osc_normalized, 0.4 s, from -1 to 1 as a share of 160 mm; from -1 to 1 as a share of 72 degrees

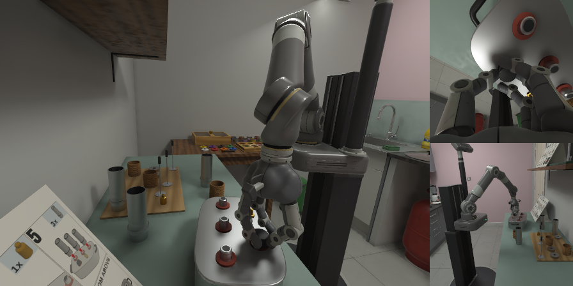R 333 518 123, 1 1 -100, 73 -68 0, 29, tips 0 -15 173, 30 3 171, 0 37 180, -30 2 171. Base. Camera 446 896 419, 2 -97 -24, -100 -3 4

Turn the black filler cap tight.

[0.006, 0.002, -0.001, 0.001, 0.003, -0.101, 0.81, 0.000, 0.000, 0.000, 0.000, 0.000, 0.000, 0.000, -0.009, -0.010, 0.000, -0.007, 0.002, 0.000, 0.000, 0.000]
